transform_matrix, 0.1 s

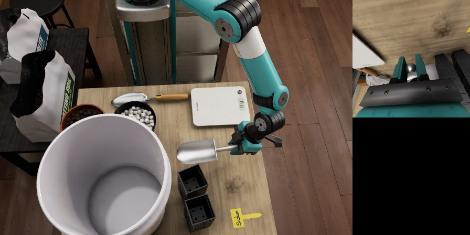R 662 184 101, 5 -36 -93, 100 6 4, 22. Camera 1023 -28 1048, -46 2 -89, 5 100 -1
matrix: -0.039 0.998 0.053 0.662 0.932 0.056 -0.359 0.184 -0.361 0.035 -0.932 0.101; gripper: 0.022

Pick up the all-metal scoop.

matrix: 0.041 0.998 0.057 0.658 0.965 -0.025 -0.260 0.167 -0.258 0.066 -0.964 0.155; gripper: 0.001
